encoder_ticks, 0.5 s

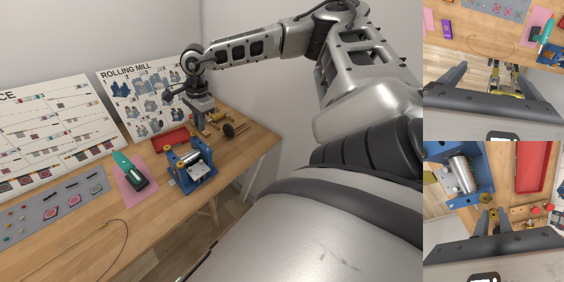R joints 116 56 -121 108 -79 77 -41, 424 -266 144, 0 0 -100, 100 -3 0, 21. L joints 136 51 -102 111 -54 102 -119, 342 207 351, 0 0 -100, 0 -100 0, 110. Torso joints 390. Base. Head -40 46. Camera 102 -52 464, 53 -45 -72, -64 -77 0
3362,2687,675,3279,1144,2925,1582,21,3598,2632,887,3313,1429,3214,693,110,390,0,0,2048,1592,2572

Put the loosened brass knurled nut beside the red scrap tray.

3321,2639,635,3174,1151,2865,2185,0,3598,2632,887,3314,1429,3214,693,110,390,0,0,2048,1593,2572
